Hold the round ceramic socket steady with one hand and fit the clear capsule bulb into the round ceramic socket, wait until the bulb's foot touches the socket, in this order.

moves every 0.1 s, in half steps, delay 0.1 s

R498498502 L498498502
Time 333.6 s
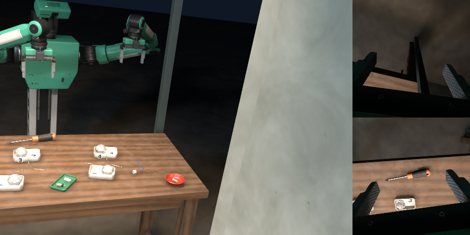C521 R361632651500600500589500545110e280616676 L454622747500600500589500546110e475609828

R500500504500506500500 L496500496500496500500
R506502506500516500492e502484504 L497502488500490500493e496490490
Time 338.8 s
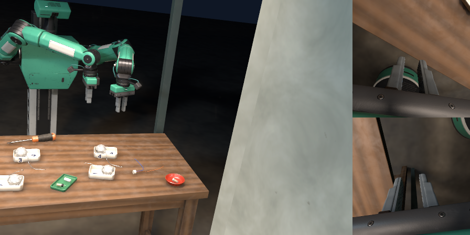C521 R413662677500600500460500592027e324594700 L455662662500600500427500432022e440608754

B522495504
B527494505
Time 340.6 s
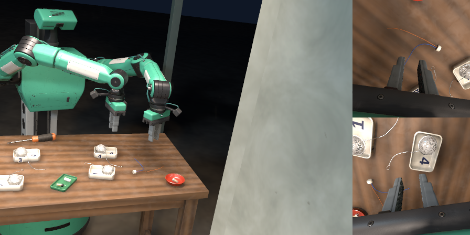C521 R458662602500600500450500586027e366594615 L501663593500600500436500424022e475608683

B545490509
B541491508
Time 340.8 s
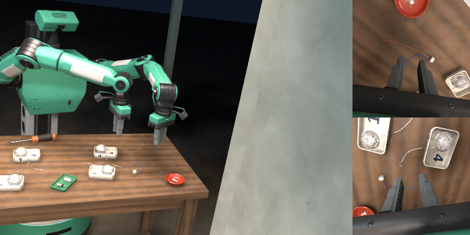C521 R462662596500600500449500586027e368594610 L505662587500600500436500423022e478608679

B537492507
B534493507
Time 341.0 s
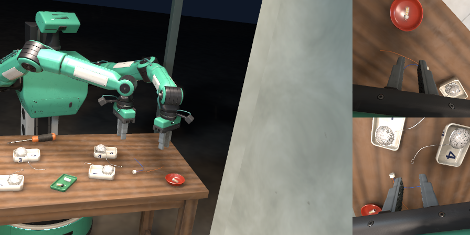C521 R468662588500600500447500585027e376594598 L511662579500600500438500422022e484608669

B528494506
B523495504
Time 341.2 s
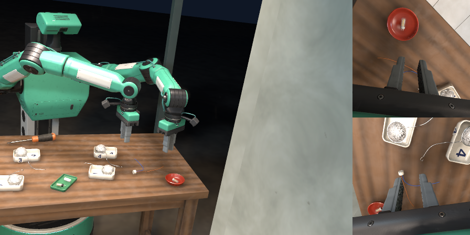C521 R472662583500600500447500585027e379594592 L515662575500600500438500421022e487608664

B518496503
B513497503
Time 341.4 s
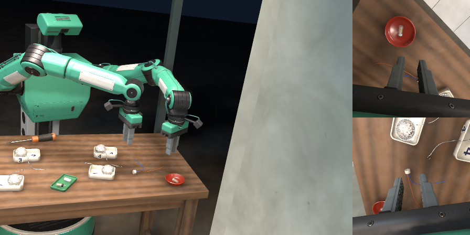C521 R474662579500600500446500584027e382594589 L517662572500600500439500421022e489608661

B507498502
hold
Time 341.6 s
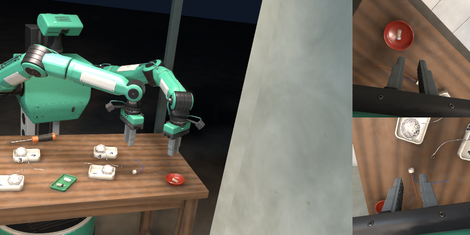C521 R475662578500600500446500584027e382594587 L518662570500600500439500421022e489608660

hold
R502506504 L502504506
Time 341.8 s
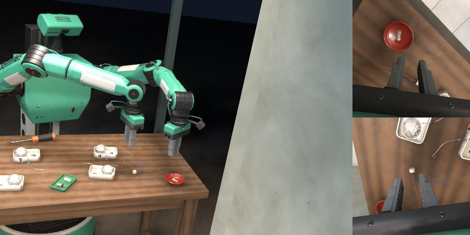C521 R475662578500600500446500584027e383594587 L518662571500600500439500421022e490608660

R512518507 L508516508
R521534511 L515532513
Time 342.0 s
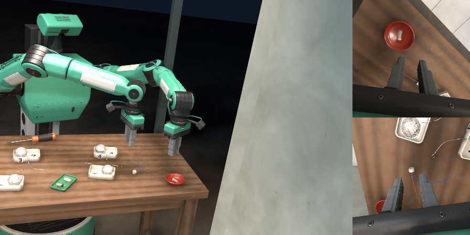C521 R476664579500600500446500584027e384596587 L519664571500600500439500421022e490609660

R527544517 L521542517
R527554519 L521550519
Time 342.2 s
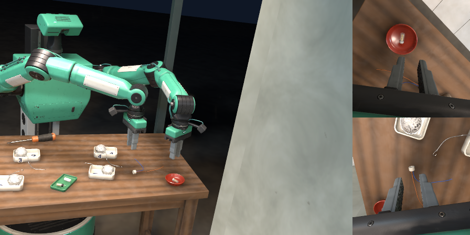C521 R480669580500600500446500584027e388599589 L522669573500600500439500421022e492611662

R523558517 L517554517
R515554513 L511550513500502498500
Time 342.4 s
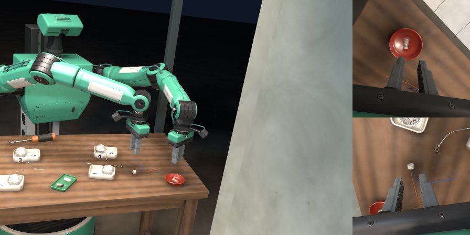C521 R483676582500600500446500584027e391603590 L524675575500600500439500421022e495613663

R510544508 L508540508
R504528504e512534495 L504526506
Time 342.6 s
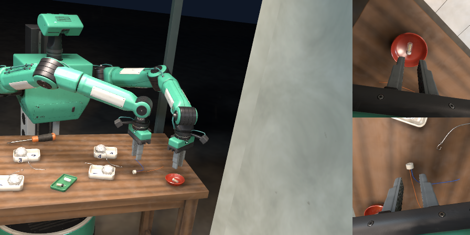C521 R484681583500600500446500584027e393606590 L526680575500600500438500421022e496615664

R502518502e508534490 L500516504
Re506520496
